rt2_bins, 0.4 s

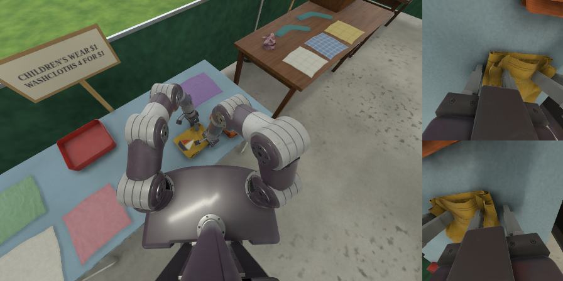R 378 2 19, 17 14 -98, -76 -61 -22, 46. L 490 90 19, -16 -13 -98, -77 -60 21, 45. Base. Camera 2 -2 849, 42 -1 -91, -3 -100 0

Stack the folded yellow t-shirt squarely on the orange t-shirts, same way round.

0 130 129 128 128 128 128 149 127 126 128 128 128 128 151 128 128 128
